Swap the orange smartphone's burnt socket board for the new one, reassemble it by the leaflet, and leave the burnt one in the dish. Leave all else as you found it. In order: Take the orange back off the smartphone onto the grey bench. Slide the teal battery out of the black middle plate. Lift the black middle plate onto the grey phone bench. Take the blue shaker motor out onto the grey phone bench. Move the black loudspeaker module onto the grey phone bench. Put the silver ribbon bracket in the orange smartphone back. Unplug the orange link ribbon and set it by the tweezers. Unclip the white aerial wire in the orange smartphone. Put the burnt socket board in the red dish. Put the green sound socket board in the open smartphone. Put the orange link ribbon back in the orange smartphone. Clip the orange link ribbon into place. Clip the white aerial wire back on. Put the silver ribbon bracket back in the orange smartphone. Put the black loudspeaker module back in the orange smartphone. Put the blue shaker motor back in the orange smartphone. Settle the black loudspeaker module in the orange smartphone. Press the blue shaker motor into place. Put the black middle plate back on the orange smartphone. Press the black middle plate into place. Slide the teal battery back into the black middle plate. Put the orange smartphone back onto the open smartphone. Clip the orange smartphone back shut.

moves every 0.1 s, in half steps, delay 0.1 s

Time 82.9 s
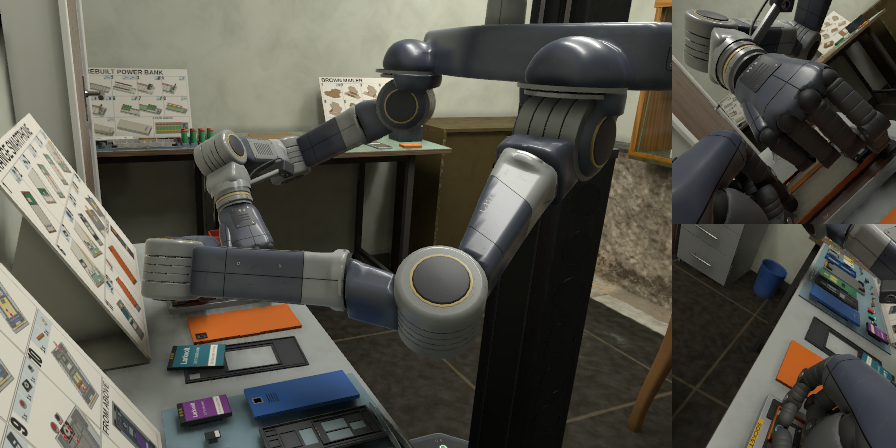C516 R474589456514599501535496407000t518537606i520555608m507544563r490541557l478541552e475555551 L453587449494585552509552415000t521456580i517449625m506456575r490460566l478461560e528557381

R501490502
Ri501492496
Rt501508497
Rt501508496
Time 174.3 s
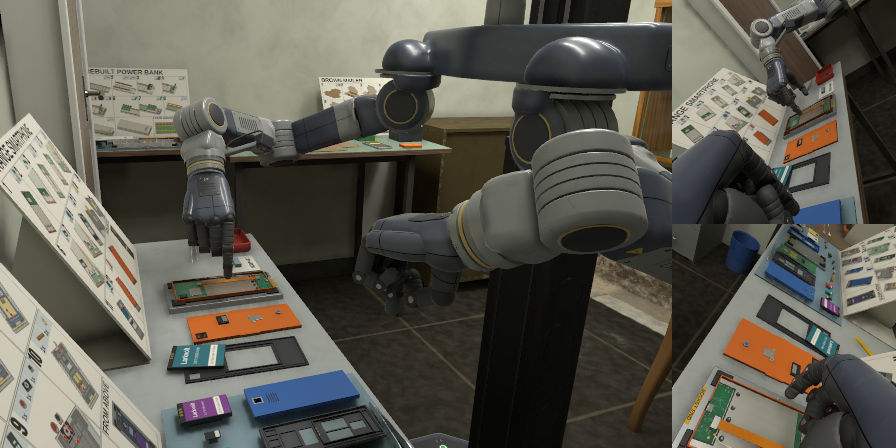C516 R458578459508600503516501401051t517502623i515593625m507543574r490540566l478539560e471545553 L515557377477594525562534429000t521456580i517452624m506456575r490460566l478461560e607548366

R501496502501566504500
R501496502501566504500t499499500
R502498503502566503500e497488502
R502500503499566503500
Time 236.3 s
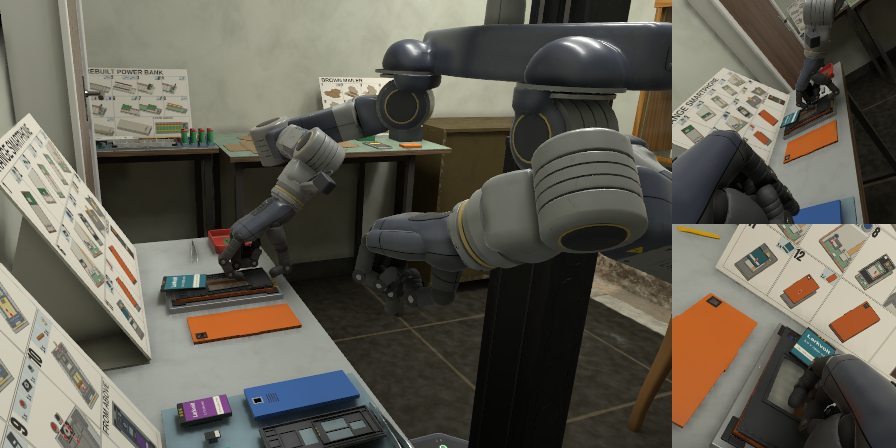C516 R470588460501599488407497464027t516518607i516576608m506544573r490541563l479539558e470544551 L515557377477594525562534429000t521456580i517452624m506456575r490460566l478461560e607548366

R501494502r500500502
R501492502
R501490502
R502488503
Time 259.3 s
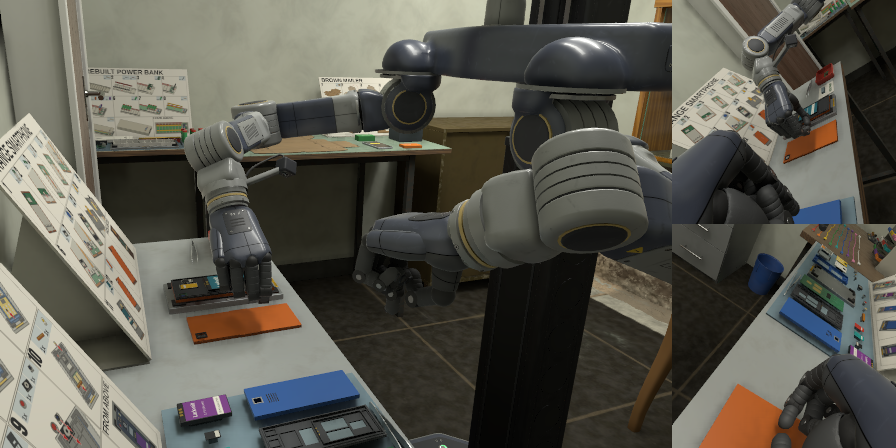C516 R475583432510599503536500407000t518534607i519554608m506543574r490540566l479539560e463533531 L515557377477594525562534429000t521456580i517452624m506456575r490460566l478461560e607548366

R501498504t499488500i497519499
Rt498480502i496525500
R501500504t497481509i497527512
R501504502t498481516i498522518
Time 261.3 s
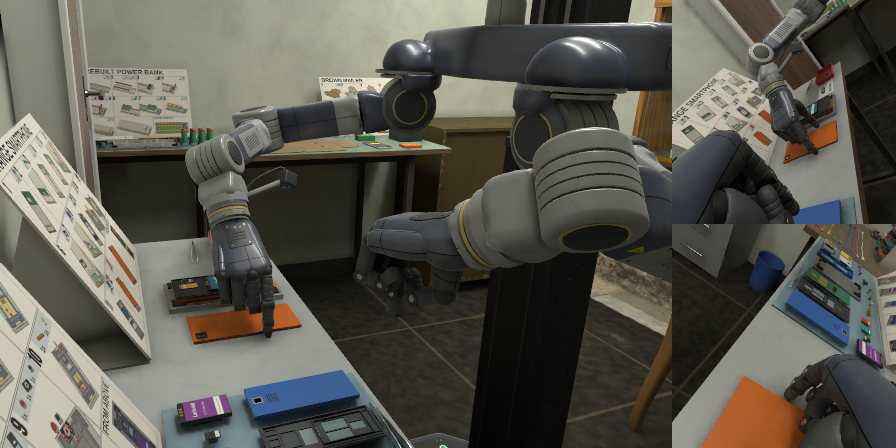C516 R475588432510599504536500407052t515501624i515592626m506544574r490540566l479539560e463536530 L515557377477594525562534429000t521456580i517452624m506456575r490460566l478461560e607548366

Rt500504498i500496496
Rt500505496
Rt500507494i500494492
Rt500507493i500496492
Rt500505501i500497501
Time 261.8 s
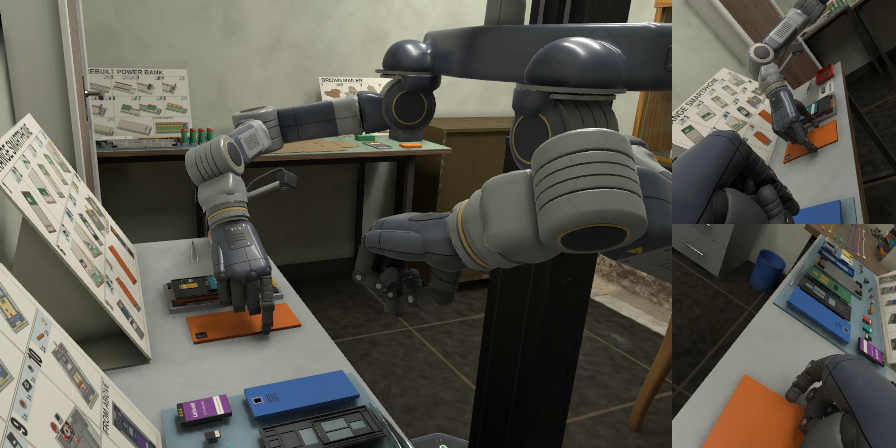C516 R474589432510599504536500407045t515505620i515587619m506544574r490540566l479539560e463536530 L515557377477594525562534429000t521456580i517452624m506456575r490460566l478461560e607548366

Rt500505505i500495504m500500498r500500498l500500498
Rm500500497r500500497
Rt501507499i501493497m500500497l500500497
Rt501508496i501493496m500500497r500500497
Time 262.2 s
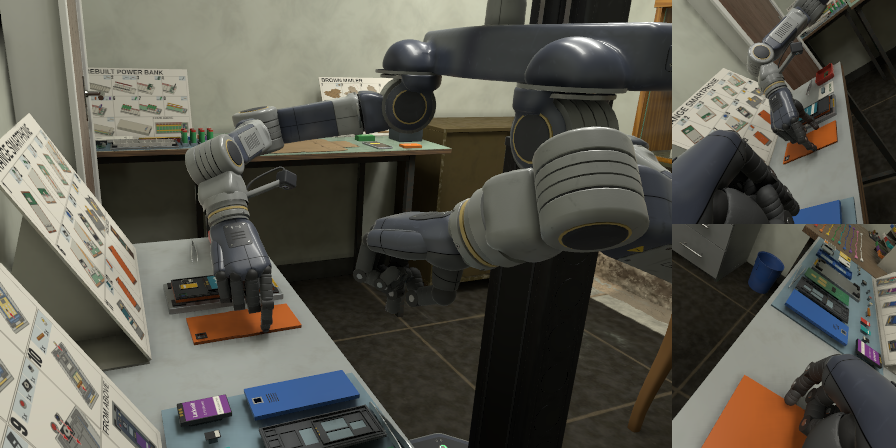C516 R475588432510599503536499407040t515508623i515584622m506544572r490540564l479539558e463536531 L515557377477594525562534429000t521456580i517452624m506456575r490460566l478461560e607548366

Rt501509496i501492496m500500497r500500497l501501498
Rt501510497i501491497m500500497r500500497l501501498
Rt500508498i501489498m500500497r500500497l501501498
Rt500508498i501487498m500500497r500500497l500500498
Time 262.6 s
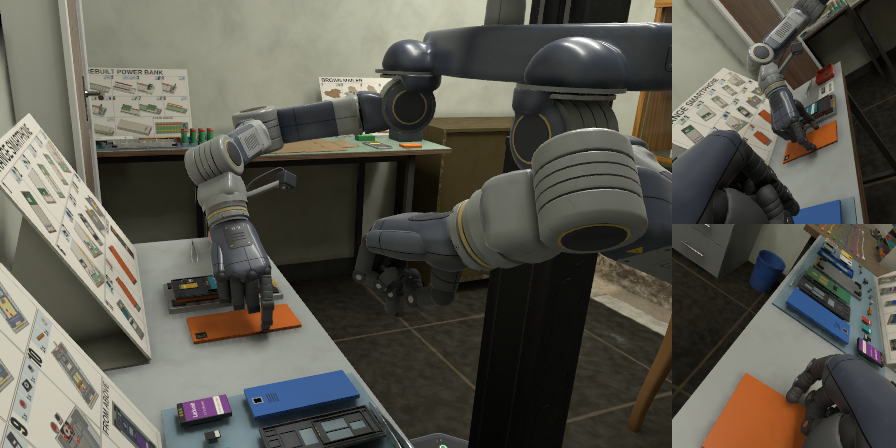C516 R474589432510599504536500407038t516512620i515586618m506544568r490540561l479540555e463536530 L515557377477594525562534429000t521456580i517452624m506456575r490460566l478461560e607548366

hold
Rt500509499m500500497r500501498l500500498
hold
R501500504
R501498504m500501498r499501498l500501499
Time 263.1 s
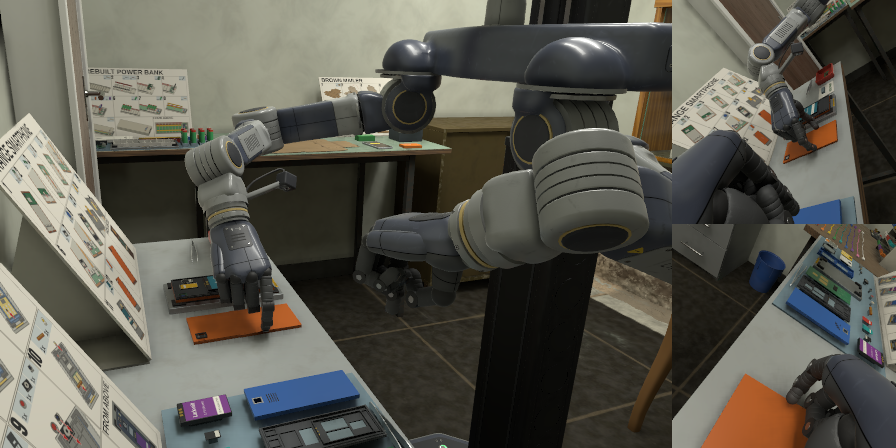C516 R475589432510599504536500407039t515510619i515584618m506544565r491541558l479540553e463536530 L515557377477594525562534429000t521456580i517452624m506456575r490460566l478461560e607548366

hold
R501494502t501512499i501489498l500501499
R501492502
R501490502r500502499
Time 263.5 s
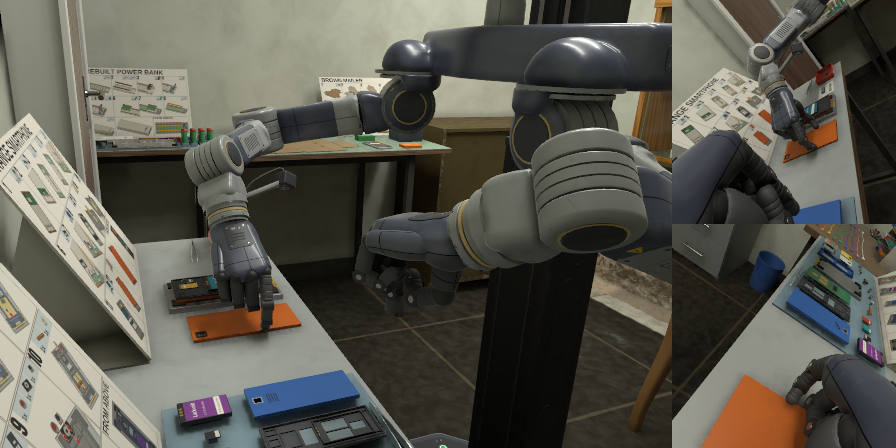C516 R474589432510599504536500407040t515509619i515583618m506545563r490542556l478541552e463536531 L515557377477594525562534429000t521456580i517452624m506456575r490460566l478461560e607548366

R502488503
R502488503
R501486502
R501484502e497486499
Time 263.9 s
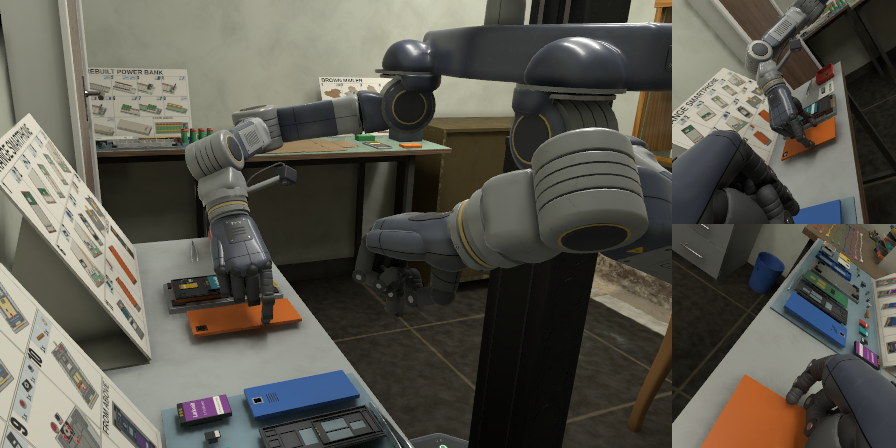C516 R475587432510599503536500407040t516509619i515583618m506545563r490543556l478542551e463535531 L515557377477594525562534429000t521456580i517452624m506456575r490460566l478461560e607548366

R501484502
R501488502
hold
hold
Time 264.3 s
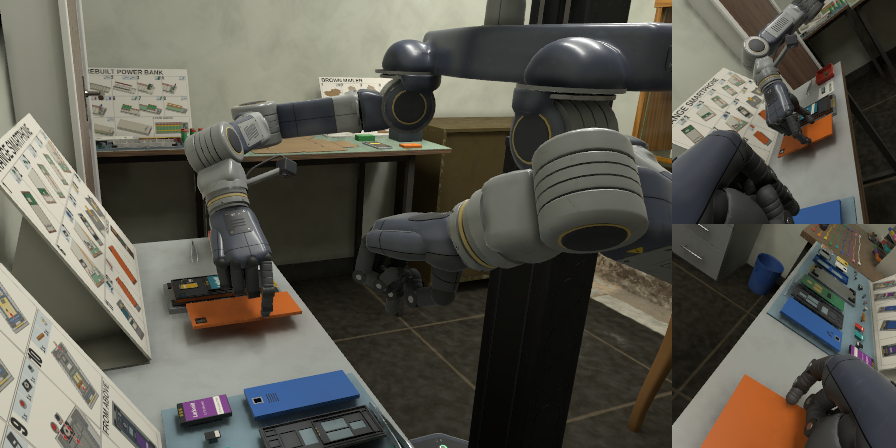C516 R475583432510599503536500407040t516509619i515583618m506545563r490543556l478542551e463533531 L515557377477594525562534429000t521456580i517452624m506456575r490460566l478461560e607548366

R501498504
R496492512
R490486524
R481488543
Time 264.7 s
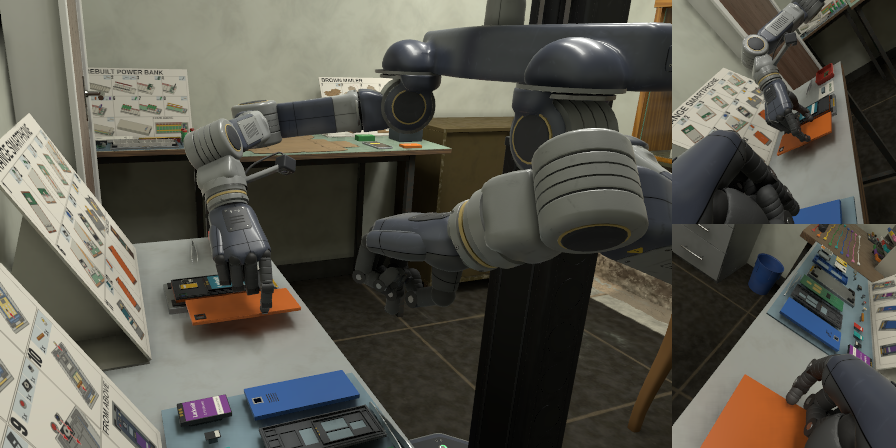C516 R474583433510599503536500407040t516509619i515583618m506545563r490543556l478542551e463533532 L515557377477594525562534429000t521456580i517452624m506456575r490460566l478461560e607548366

R472494558503500501500e507500549
R467498572e510496556
R463498577e514500559
R470500565e513502547
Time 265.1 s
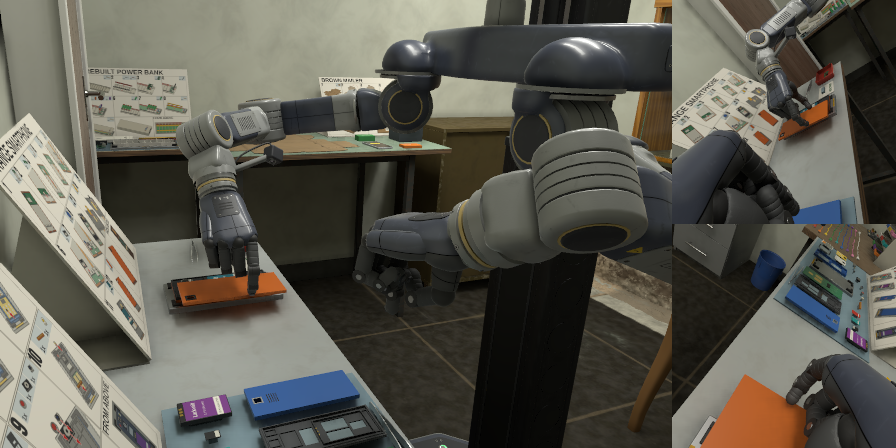C516 R467581447509599504536501407040t516509619i515583618m506545563r490543556l478542551e464532542 L515557377477594525562534429000t521456580i517452624m506456575r490460566l478461560e607548366

R480502548503500501500
R487504531
R493506517
hold
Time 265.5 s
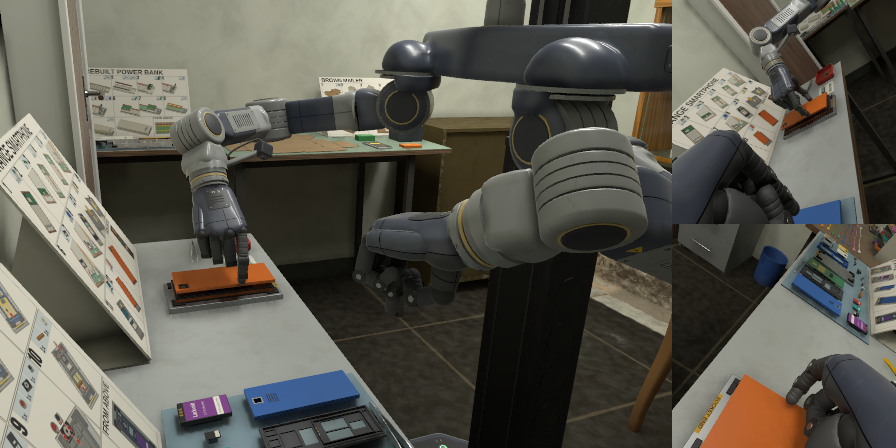C516 R463582456509599505536502407040t516509619i515583618m506545563r490543556l478542551e467533550 L515557377477594525562534429000t521456580i517452624m506456575r490460566l478461560e607548366

R499500503
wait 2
R501500502
R501502502
hold
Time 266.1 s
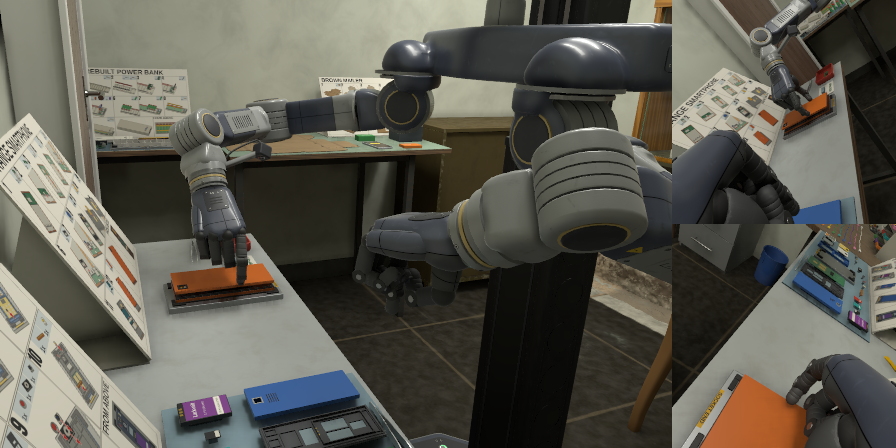C516 R462582456509599506536502407040t516509619i515583618m506545563r490543556l478542551e467533551 L515557377477594525562534429000t521456580i517452624m506456575r490460566l478461560e607548366

R501502502
R501504502
hold
hold
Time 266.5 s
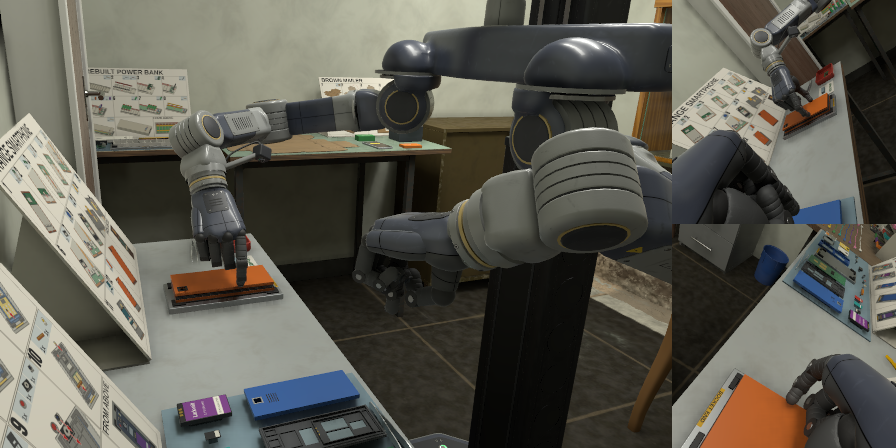C516 R462583456509599506536502407040t516509619i515583618m506545563r490543556l478542551e467534550 L515557377477594525562534429000t521456580i517452624m506456575r490460566l478461560e607548366

hold
Rt500506499i500495499
Rt499500500i500500501
Rt500498503i500502503
Rt500497505i500503505
R501500502t499496505i500502506
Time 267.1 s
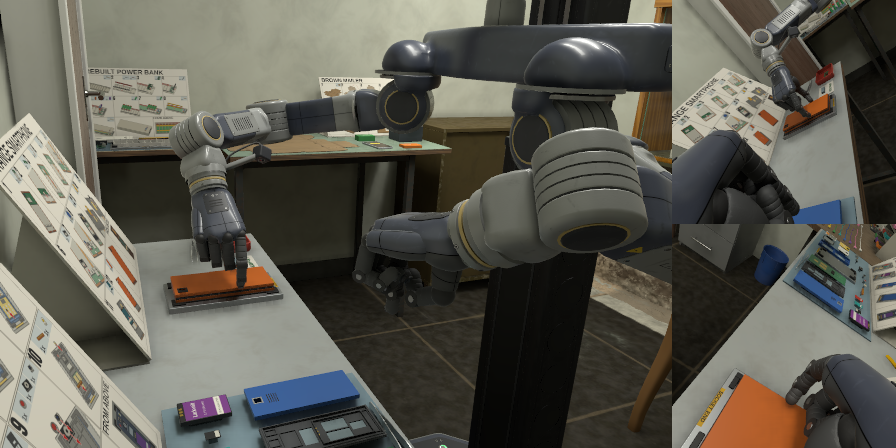C516 R462583456509599506536502407040t515509620i515584620m506545563r490543556l478542551e467534550 L515557377477594525562534429000t521456580i517452624m506456575r490460566l478461560e607548366

Rt496497503i500503505
Rt497497501
Rt501495501
Rt501495500
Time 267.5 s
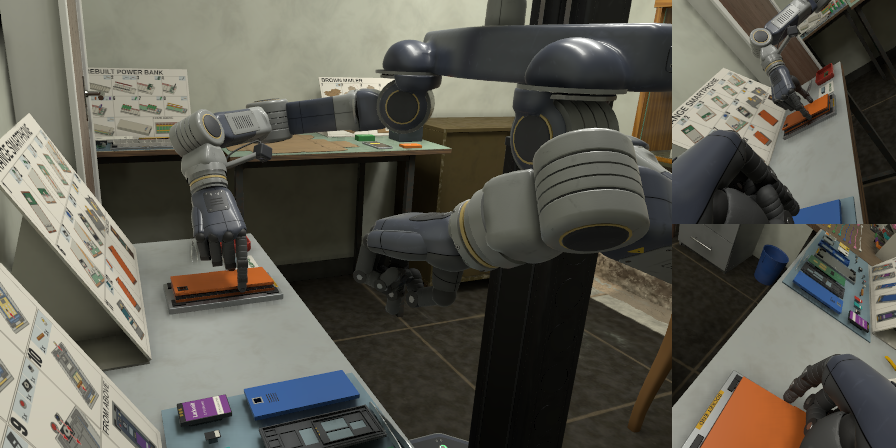C516 R463583456509599506536502407043t515508625i515588625m506545563r490543556l478542551e467533550 L515557377477594525562534429000t521456580i517452624m506456575r490460566l478461560e607548366

R501504504499500498500t502494500
R501502504t502494499
R501500504t502493499
R501498504
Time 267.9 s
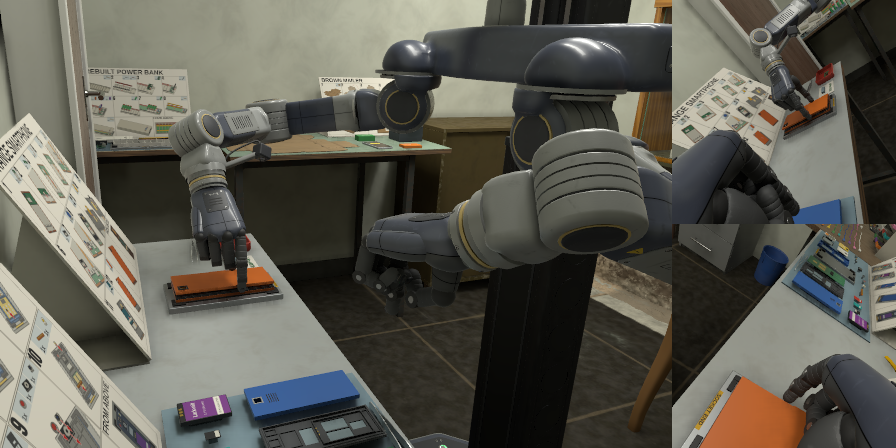C516 R462583456510599506536502407046t517506625i515588626m506545563r490543556l478542551e467533550 L515557377477594525562534429000t521456580i517452624m506456575r490460566l478461560e607548366

R501494504t501496500
R502490503t498501501i500501500m500499503r500499502l500499502
R501488502i500502500m500499506r500496503l500499504
R501486502m500500507r500499505l500499503
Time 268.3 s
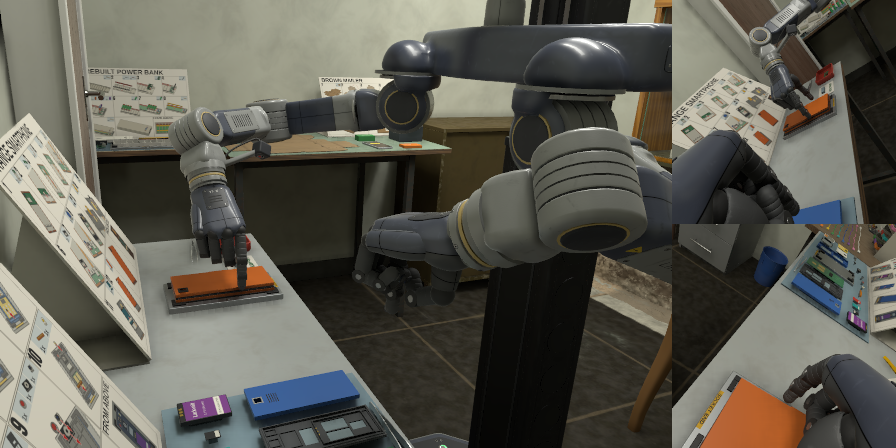C516 R462581456510599506536502407050t517501625i515589626m506544564r490543557l478541552e467533551 L515557377477594525562534429000t521456580i517452624m506456575r490460566l478461560e607548366

R501484502t499501500m500500506r500499503l501499505
R503488501i500501500m500500506r500501505
R503494501r500499505l501499504
Rr500499505
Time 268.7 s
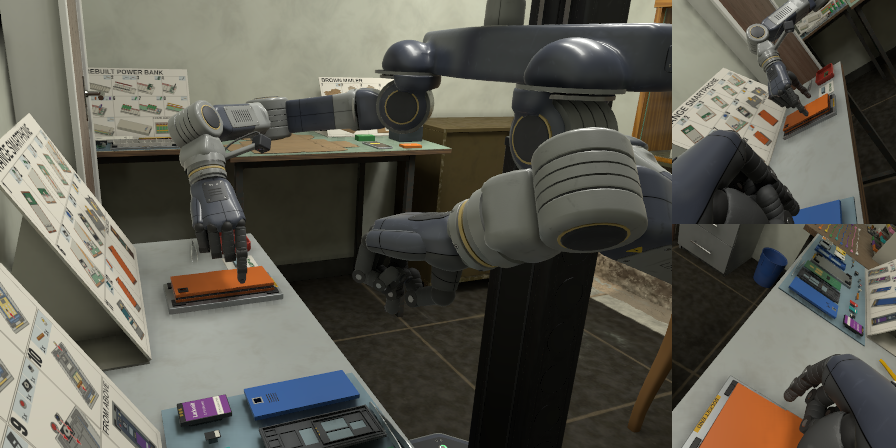C516 R462579456510599506536502407049t516503625i515590626m506544572r490541562l479540557e467532550 L515557377477594525562534429000t521456580i517452624m506456575r490460566l478461560e607548366

Rr500500502
Rr500500501l500500501
R497498502t500502498i500494492
R490498500t500508491i501489484r500500501
R483500497t500512483i501489483
